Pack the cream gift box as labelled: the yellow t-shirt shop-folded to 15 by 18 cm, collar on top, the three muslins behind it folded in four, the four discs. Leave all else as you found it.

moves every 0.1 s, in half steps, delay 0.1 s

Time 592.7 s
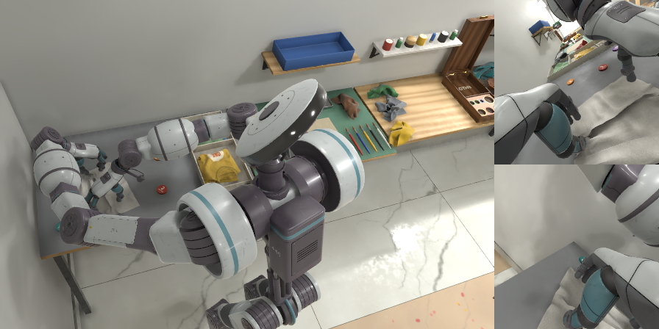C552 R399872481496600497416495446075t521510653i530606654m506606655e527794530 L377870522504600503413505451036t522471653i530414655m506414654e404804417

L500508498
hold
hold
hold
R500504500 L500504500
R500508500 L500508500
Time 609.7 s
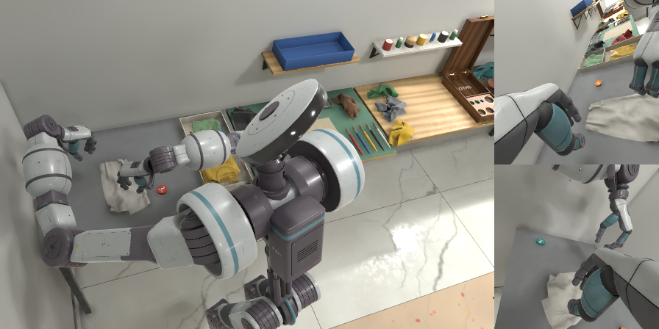C552 R424856490495600501405495531035t521530653i530586655m506586654e555812531 L374840520500600500445500417027t521465653i530419655m506419654e396800398

R474524496500472500500m500505500
R472528496500468500500
R472528496500468500500i500501500
R472528496500468502500
R472528496500470502500
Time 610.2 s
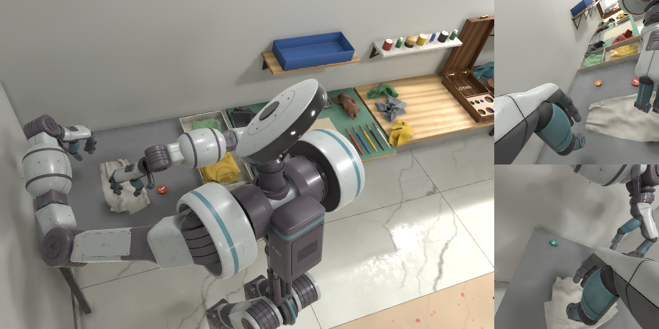C552 R417862489495600500400495505046t521524653i530591655m506591654e551809533 L374840520500600500445500417027t521465653i530419655m506419654e396800398

R472528494500470500500e473476508
R470528494500468500500e467472508
R470528496500468500500
R472528496498470500500
R478522496498474502500
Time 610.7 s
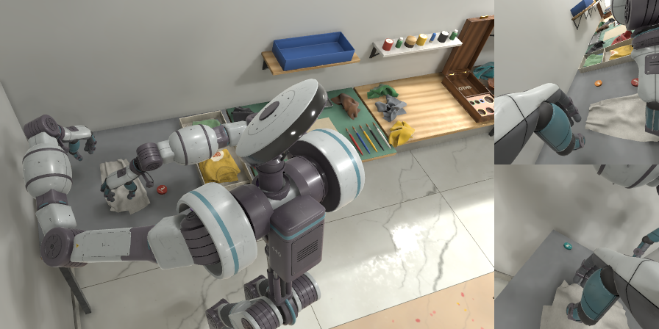C552 R411869488496600499402496481046t521524653i530591655m506591654e543803534 L374840520500600500445500417027t521465653i530419655m506419654e396800398

R484514497500482502500
R492510499500490500500
hold
hold
hold
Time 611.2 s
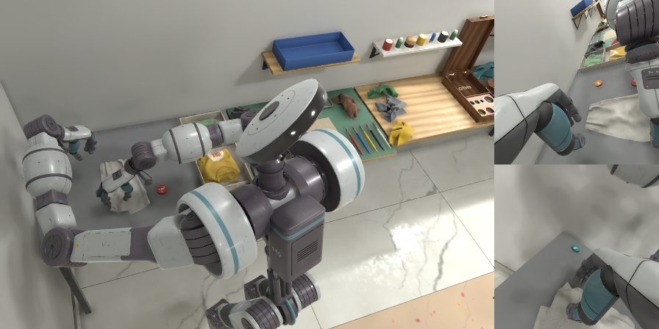C552 R408872487496600498405495470046t521524653i530591655m506591654e540801533 L374840520500600500445500417027t521465653i530419655m506419654e396800398

R502504500
R504510500
R506518500500500498500
R508522501502500496500
R506526500502500496500
R504526498500500496500
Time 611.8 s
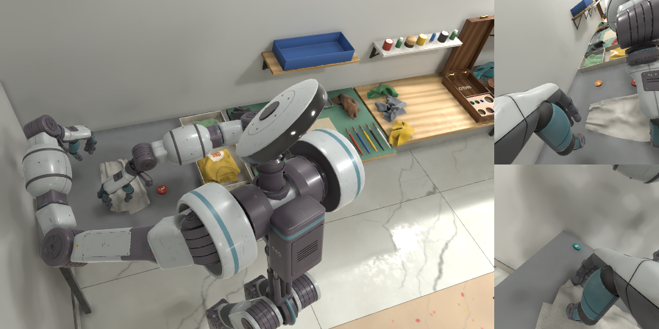C552 R409876487497600499405497470046t521524653i530591655m506591654e541803532 L374840520500600500445500417027t521465653i530419655m506419654e396800398

R500524500500500498500
R500516500
R500510500
hold
Rt500500501
